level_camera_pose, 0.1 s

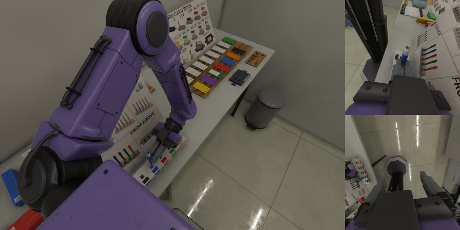R 346 257 83, 0 100 0, 81 0 -59, 94. L -73 572 226, -55 50 -67, -77 1 64, 11. Base. Head 36 54. Camera 673, 0 81 59, 100 0 0
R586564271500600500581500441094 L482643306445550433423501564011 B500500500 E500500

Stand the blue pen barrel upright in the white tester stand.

L482645306445550433423501564000 E499500
